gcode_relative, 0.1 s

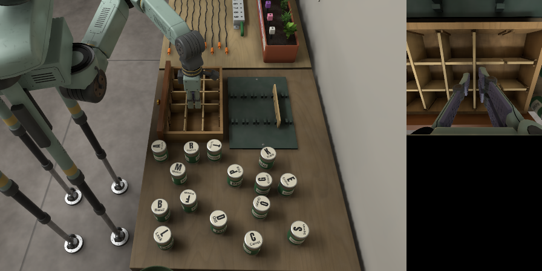R 568 -22 67, 0 0 -100, -22 -97 0, 18. Base. Camera 481 -780 930, 8 57 -82, 98 -19 -3

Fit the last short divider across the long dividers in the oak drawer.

G91 G1 X12.9 Y-2.3 Z4.8 A0.0 B-0.1 C-4.0 S18.0
